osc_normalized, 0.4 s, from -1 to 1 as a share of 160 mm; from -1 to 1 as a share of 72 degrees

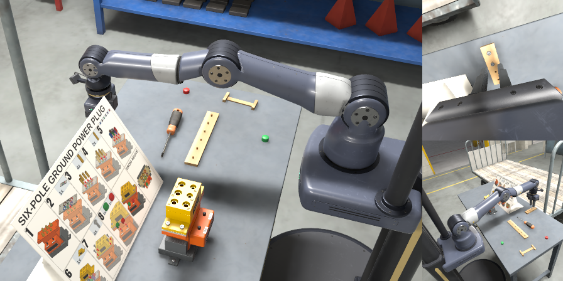R 751 72 887, -1 0 -100, 3 -100 0, 25. Base. Camera 187 1100 1893, 17 -72 -68, -96 -27 4

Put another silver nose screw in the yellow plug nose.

[0.000, -0.001, -0.042, 0.000, 0.000, 0.000, 0.55, 0.000, 0.000, 0.000]
